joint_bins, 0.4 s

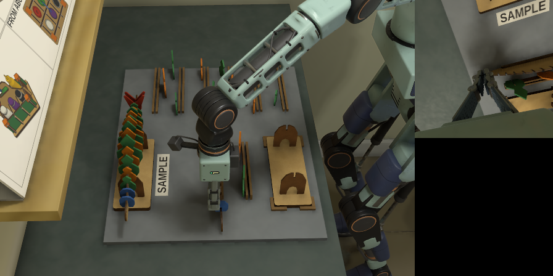R joints -40 66 -14 53 15 62 31, 587 366 80, 1 0 -100, -8 -100 0, 3. Torso joints 402. Base. Camera 672 1150 1097, -6 -69 -72, -99 10 -1

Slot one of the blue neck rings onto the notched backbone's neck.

128 129 128 127 128 128 128 0 128 128 128 128
